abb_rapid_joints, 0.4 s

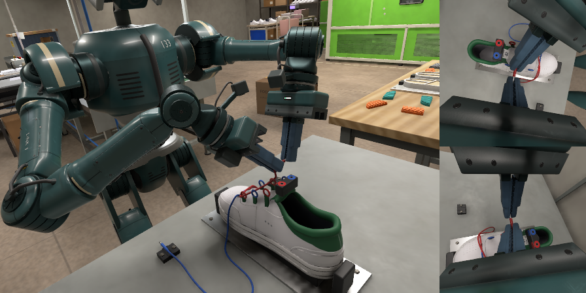R joints 56 24 -50 105 -121 71 -34, 518 17 172, 39 63 -67, 89 -6 46, 4. L joints 86 32 -77 91 -88 78 -35, 520 58 177, 13 -37 -92, -99 3 -15, 2. Torso joints 392. Base. Camera 822 -339 447, -71 55 -44, 65 76 -11
T_ROB_R: MoveAbsJ [55.9,24.3,-49.7,104.9,-120.5,70.8,-34.4], vmax, fine, tool0;
T_ROB_R: g_MoveTo 3.8;
T_ROB_L: MoveAbsJ [85.9,31.9,-76.9,91.2,-88.3,78.4,-34.8], vmax, fine, tool0;
T_ROB_L: g_MoveTo 2.4;
Set_torso [391.6];
Set_base [0.0,0.0,0.0];

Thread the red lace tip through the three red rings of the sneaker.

T_ROB_R: MoveAbsJ [55.8,24.4,-49.4,104.7,-120.0,70.7,-34.5], vmax, fine, tool0;
T_ROB_R: g_MoveTo 0.3;
T_ROB_L: MoveAbsJ [85.9,32.1,-76.8,91.3,-88.2,78.5,-34.8], vmax, fine, tool0;
T_ROB_L: g_MoveTo 17.4;
